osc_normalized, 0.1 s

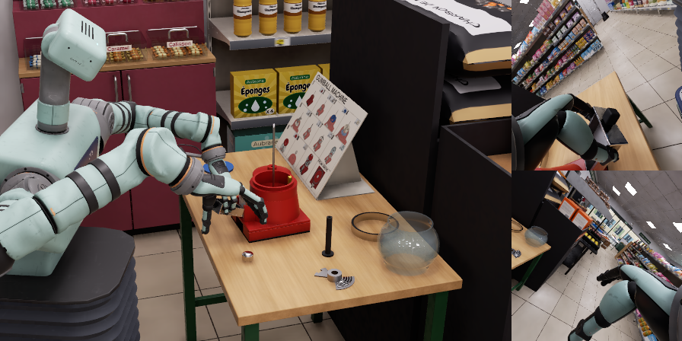R 469 -307 411, 19 13 -97, 96 16 21, 81, tips 13 -10 103, 18 89 104, 3 90 105. L 371 291 132, -5 -2 -100, -67 75 2, 56, tips 11 -4 105, 17 -74 108, 3 -70 105. Base. Camera 590 -1439 1037, -7 90 -42, 100 7 0

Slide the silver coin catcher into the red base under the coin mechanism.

[-0.003, -0.001, 0.000, 0.000, 0.000, 0.000, -1.00, 0.000, 0.000, 0.000, 0.000, 0.000, 0.000, 0.000, 0.000, 0.000, -0.076, 0.087, -0.072, 0.049, -0.079, -0.059, -0.01, 0.000, 0.000, 0.000, 0.000, 0.000, 0.000, 0.000, 0.000, 0.000, 0.000, 0.000, 0.000]
